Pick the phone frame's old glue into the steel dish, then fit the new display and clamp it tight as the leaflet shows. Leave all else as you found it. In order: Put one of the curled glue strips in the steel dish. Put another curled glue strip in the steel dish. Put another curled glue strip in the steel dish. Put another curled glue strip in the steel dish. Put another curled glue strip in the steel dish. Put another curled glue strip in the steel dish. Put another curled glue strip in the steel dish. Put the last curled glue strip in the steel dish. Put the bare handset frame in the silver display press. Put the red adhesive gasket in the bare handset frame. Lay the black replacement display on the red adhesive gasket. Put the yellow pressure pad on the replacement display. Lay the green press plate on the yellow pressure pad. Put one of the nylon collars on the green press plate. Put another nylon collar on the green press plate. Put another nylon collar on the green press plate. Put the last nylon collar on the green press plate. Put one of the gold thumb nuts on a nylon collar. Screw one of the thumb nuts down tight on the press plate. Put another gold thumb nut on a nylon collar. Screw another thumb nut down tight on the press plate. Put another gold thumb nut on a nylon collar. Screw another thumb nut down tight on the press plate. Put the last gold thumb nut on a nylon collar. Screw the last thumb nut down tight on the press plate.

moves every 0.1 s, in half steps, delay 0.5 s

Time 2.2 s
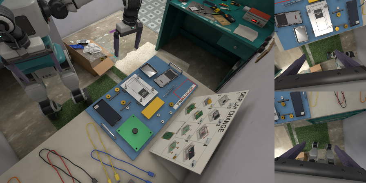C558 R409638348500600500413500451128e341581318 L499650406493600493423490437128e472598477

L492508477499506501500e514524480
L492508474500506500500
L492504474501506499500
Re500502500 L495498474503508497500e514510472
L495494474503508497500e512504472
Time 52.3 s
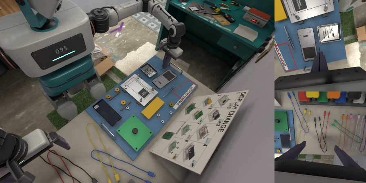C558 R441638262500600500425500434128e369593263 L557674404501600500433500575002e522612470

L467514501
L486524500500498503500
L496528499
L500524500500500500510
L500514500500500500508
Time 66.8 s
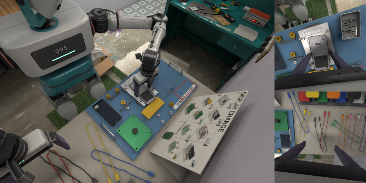C558 R441638262500600500425500434128e369593263 L525678359500600500576500565087e540618432

hold
hold
hold
L500500500500500500494
hold
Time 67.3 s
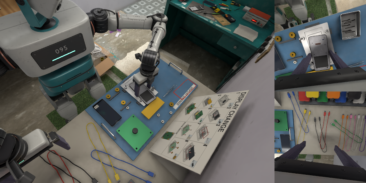C558 R441638262500600500425500434128e369593263 L525678359500600500576500565076e540618432

hold
L497496503500498500500
L494494506500496500500
L490494510500492500500
L486496514500488500500
L484496515500488500500
L486498514501488501500
L489500511501490501500
L493500507500494500500
hold
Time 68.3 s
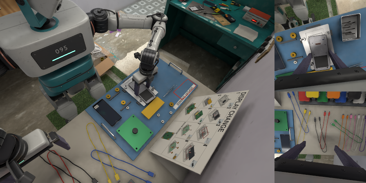C558 R441639262500600500425500434128e369593263 L524677360500600500574500567077e540618433

hold
hold
hold
hold
hold
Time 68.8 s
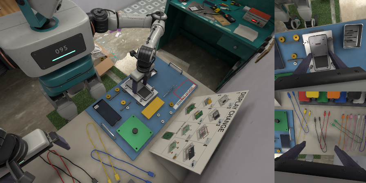C558 R441639262500600500425500434128e369593263 L520677363500600500567500574077e539617435

hold
L500504500
L499508499
L500510500
L500506500
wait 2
L500502500500500500510
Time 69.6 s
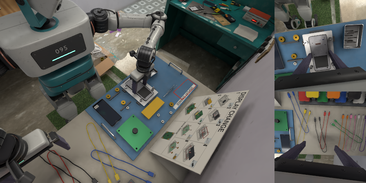C558 R441638262500600500425500434128e369593263 L520678363500600500567500574077e539618435

L500502500500500500508
hold
hold
hold
hold
hold
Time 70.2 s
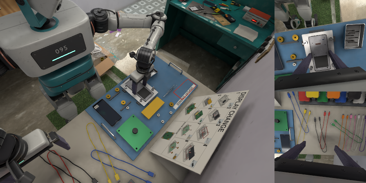C558 R441638262500600500425500434128e369593263 L520679363500600500567500574078e539618435

hold
L501488501500496500500
L506476503500488500500
L520480503500468500500
L535492507500444500500
L551498512500418500500
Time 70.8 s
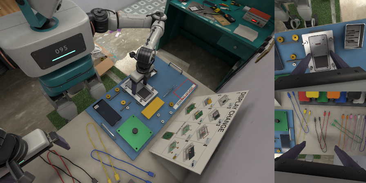C558 R441639262500600500425500434128e369593263 L520679363500600500567500574085e539618435

L563500513500398500500e494492525
L568500515500388500500e494490523
L569500516500386500500
L569500516500388500500
L569500516500388500460
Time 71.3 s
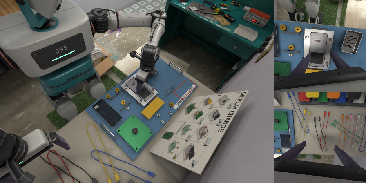C558 R441639262500600500425500434128e369593263 L526675364500600500539500592085e539617437

L568500515500386500460
L571500515501386499460
L571498515501386499500
L568498515500388497500e503494494
L568500515499388499470e503490494
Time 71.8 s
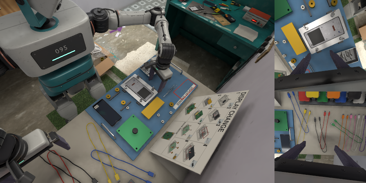C558 R441639262500600500425500434128e369593263 L545675369499600500439500579085e537616443

L569500514499386499500
L568500515500386500500
L569500516500388500500
L569500516500388500500
L568500515500386500500
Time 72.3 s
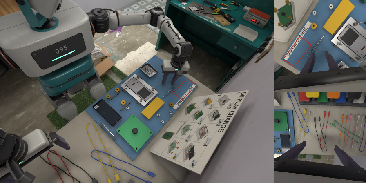C558 R441639262500600500425500434128e369593263 L564675373500600500402500483045e537616443

L571500515501386499500
L571502515501388499500e506494466
L563510513500394497500
L556518512500406497500
L542524509499432499500
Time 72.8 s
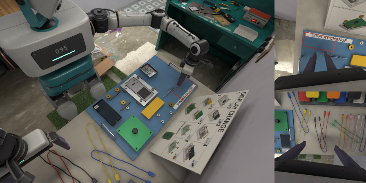C558 R441638262500600500425500434128e369593263 L583675377499600500470499405033e539616438

L527524505499458499500
L513514504501480499500
hold
hold
hold
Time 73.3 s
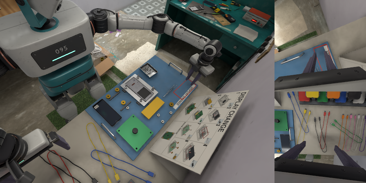C558 R441638262500600500425500434128e369593263 L600678381500600500562500421033e541616428

L500502497
L500504494
L499508496
L499510499
L500510500
L500508500
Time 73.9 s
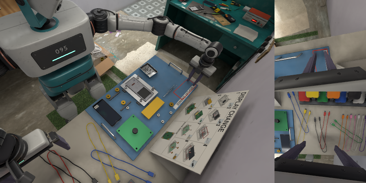C558 R441638262500600500425500434128e369593263 L602681382500600500572500430033e541617425

hold
hold
hold
L501504501
L506504506
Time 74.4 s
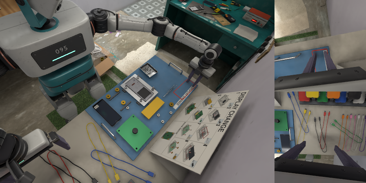C558 R441638262500600500425500434128e369593263 L602683381500600500572500430033e541618424

L508504511500498500500
L511504517500496500500
L514504523500496500500
L515504524501496499500
L514504523501496499500
L512504521500496500500
L512504521500496500500
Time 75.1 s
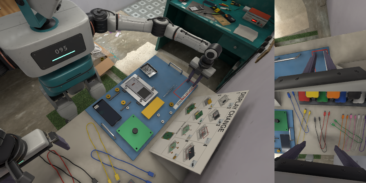C558 R441639261500600500425500434128e369593263 L603683381500600500572500430033e541618424

L512504521501496499500
L511504520501496499500
L510504519
L507502513500498500500
L504500507
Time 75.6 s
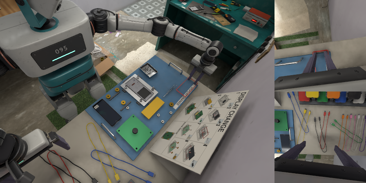C558 R441639262500600500425500434128e369593263 L606683387500600500575500434033e541618424

hold
hold
hold
hold
L500488500
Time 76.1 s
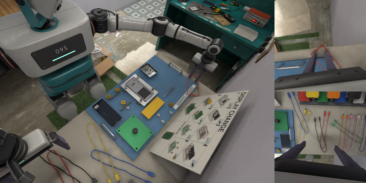C558 R441639262500600500425500434128e369593263 L608683391500600500577501436033e541618424

L500476500
L500482500
L500494500
hold
hold
hold
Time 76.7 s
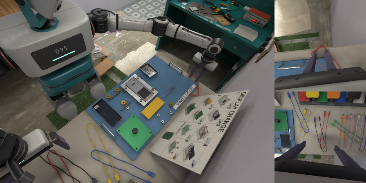C558 R441638262500600500425500434128e369593263 L608682391500600500577500436033e541617424

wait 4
L500502500500488500500
L500502503500472500500
L500504508500452500500
L500504511500438500500e497496514
L500504508500446500500
L500502506500464500500
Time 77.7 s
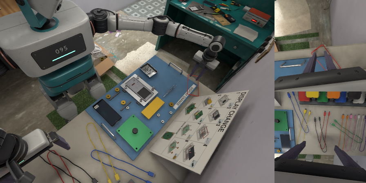C558 R441638262500600500425500434128e369593263 L608680391500600500577500436033e541616424

L500502503500482500500
hold
hold
hold
hold
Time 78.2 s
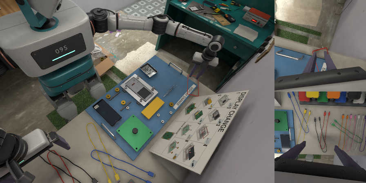C558 R441638262500600500425500434128e369593263 L608681393500600500596500474033e541616426

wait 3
L499506499
L497512500
L499512501
L500508500
L500504500
hold
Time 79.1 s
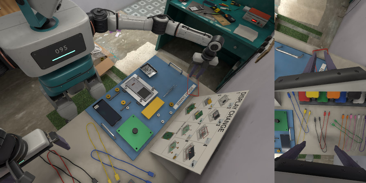C558 R441638262500600500425500434128e369593263 L608681394500600500598500481033e541616426

hold
hold
L500502500
hold
L500502500
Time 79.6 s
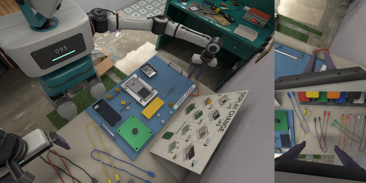C558 R441638262500600500425500434128e369593263 L608683394500600500598500481033e541618427

hold
hold
hold
hold
L500502500
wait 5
L504498504
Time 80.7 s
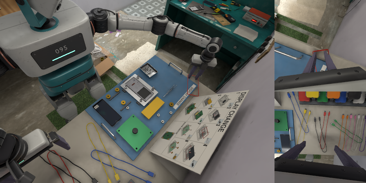C558 R441638262500600500425500434128e369593263 L608684394500600500598500481033e541618427

L507496507
hold
L503498500500500500512
L501500499
hold
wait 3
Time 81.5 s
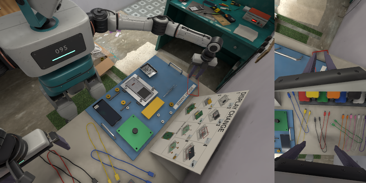C558 R441638262500600500425500434128e369593263 L609683395500600500598500481033e541617426

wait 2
L500484500
L497466500500502500500
L489442494499510499500
L475430486500520500500
L449442474500538500500
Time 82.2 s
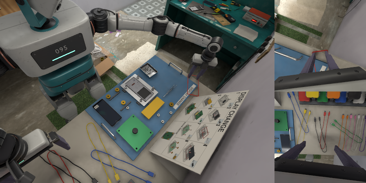C558 R441638262500600500425500434128e369593263 L609683395500600500598500481043e541617426

L426466461500556500500
L411488455501568501500e491500545
L406498449501574501500e491498534
L403500447500576503500
L402502448500578503500
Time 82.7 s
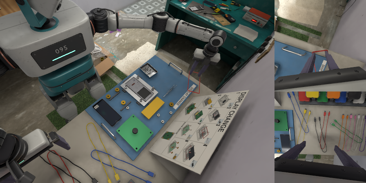C558 R441638262500600500425500434128e369593263 L606672393500600500597500474043e541614429

L402502448500578503500
L402502445500576503500
L402502445500576503500
L402502445500578503500
L402502448499576501500e507498473
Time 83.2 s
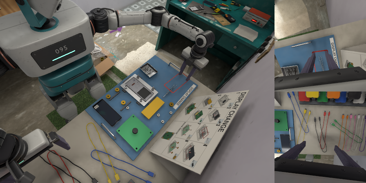C558 R441638262500600500425500434128e369593263 L583667380501600500562499422043e538614440

L403502449500574500500e507496468
L410500451501570501500
L420502455500564503500
L441506468500546503500
L465512481500528500500
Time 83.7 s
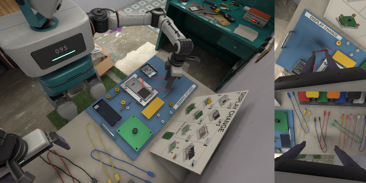C558 R441639262500600500425500434128e369593263 L556667366501600500493500400043e539615438

L485528493500512500500
L496544499
L501542499
L501528499
L500514500
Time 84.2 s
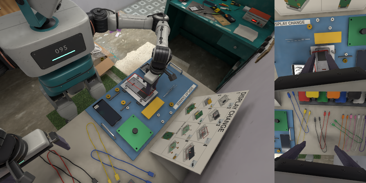C558 R441639261500600500425500434128e369593263 L534668354500600500437500422043e541615427

hold
hold
hold
L500500500
hold
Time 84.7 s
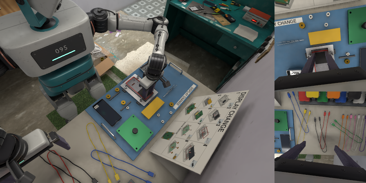C558 R441639262500600500425500434128e369593263 L532677353500600500433500426043e541619427

hold
L501500501
L503502500
L503504500
L500506500
hold
L500504500
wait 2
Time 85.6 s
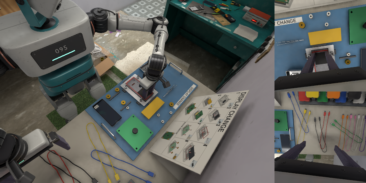C558 R441638262500600500425500434128e369593263 L532678353500600500433500426043e541619427

hold
L500500500499500501492
hold
hold
hold
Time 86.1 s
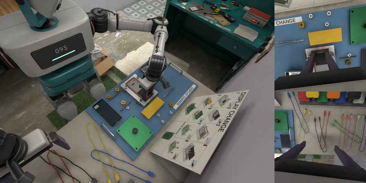C558 R441639262500600500425500434128e369593263 L532679353500600500433500426043e541619427

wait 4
L500484500500500500503
L497466500
L489448494
L475438486e505472476
L451454475
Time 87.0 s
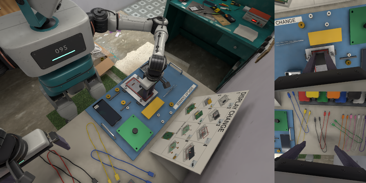C558 R441638262500600500425500434128e369593263 L532679353500600499433499426035e540619427

L430478465501500499540
L416500457501500501540
L409514452501500501524
L407524451
L407528451
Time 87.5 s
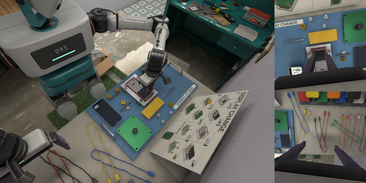C558 R441639262500600500425500434128e369593263 L529669351500600499433499426038e541615425

L407530454
L409532452
L414530455e470512423
L423526461e468510433
L444520471e475506452
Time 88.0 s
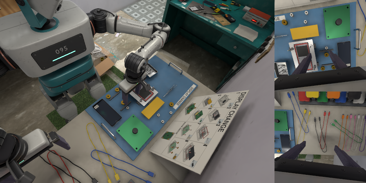C558 R441638262500600500425500434128e369593263 L507669340500600500433501426078e540616405

L465514481
hold
L497500497
hold
L500500500
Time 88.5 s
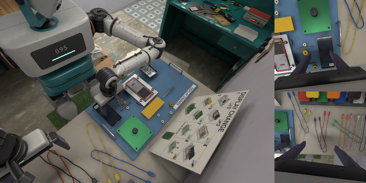C558 R441638262500600500425500434128e369593263 L482677328500600501433501425083e532619382

hold
L501500499
L500502497
L500506497
L500510500
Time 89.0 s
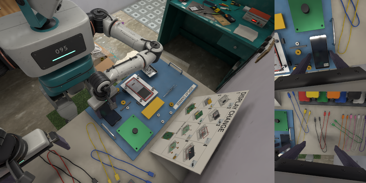C558 R441638262500600500425500434128e369593263 L478678325500600500433500426083e530620378

L500510500
L500508500
L500506500
hold
hold
L501500501500500500486
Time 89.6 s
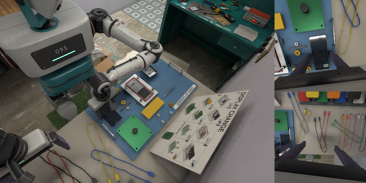C558 R441639262500600500425500434128e369593263 L478680325500600500433500426083e530621378

hold
hold
hold
hold
hold
hold
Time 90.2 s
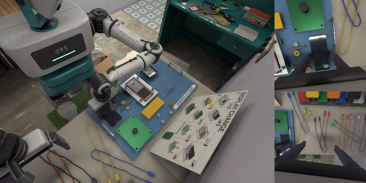C558 R441639262500600500425500434128e369593263 L478681325500600500433500426083e530621378

L500500500500500500497
hold
L500500500500500500497
L500500500500500500497
L501496501500500500497
L508484509500500500497
L520468517500500500497
L538448533500500500497
L555436550500500500497
L566452562500500500497
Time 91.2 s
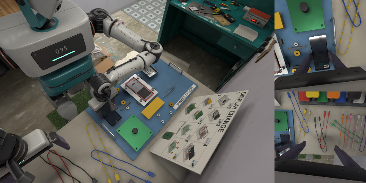C558 R441639262500600500425500434128e369593263 L478681325500600500433500426072e530621379

L571478564500500500497
L573494566501502499497
L573498566501502499497
L573500566501500499497
L571500564
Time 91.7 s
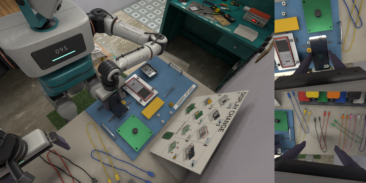C558 R441639262500600500425500434128e369593263 L488669334500600499433499426072e535616388

L567500560501500501497e497492595
L560500556501500501497
L545504540501500499500
L528510523
L513526510501500499497
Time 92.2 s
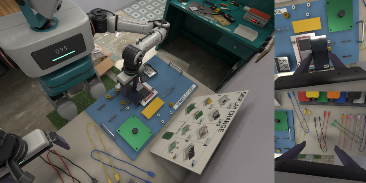C558 R441638262500600500425500434128e369593263 L508667352500600499433500426072e541616415

L503542503501500499497
L500540500499500499497
L499528499500500500497
L500514500500500500497
L500504500500500500497
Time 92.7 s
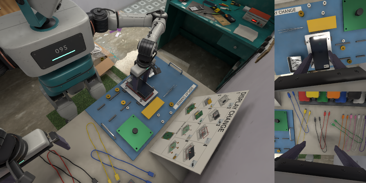C558 R441639262500600500425500434128e369593263 L520669363500600500433499426072e540615434

L500500500500500500497
L500498500500500500497
L500498500500500500497
L500498500500500500497
L500500500500500500497
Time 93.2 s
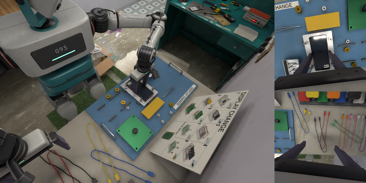C558 R441639262500600500425500434128e369593263 L520677363500600500432500426072e539618435

L500500500500500500497
L500500500500500500497
L500500500500500500497
L500500500500500500497
L500504500500498500497
L500508500500498500497
L500508500500500500497
hold
L500502500
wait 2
L500500500500500500510
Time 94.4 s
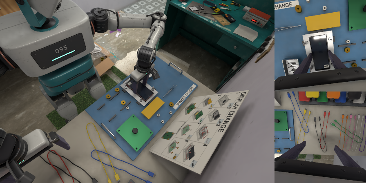C558 R441639262500600500425500434128e369593263 L520678363500600500433500426072e539619435

L500500500500500500506
hold
hold
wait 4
L500494500
L500488500
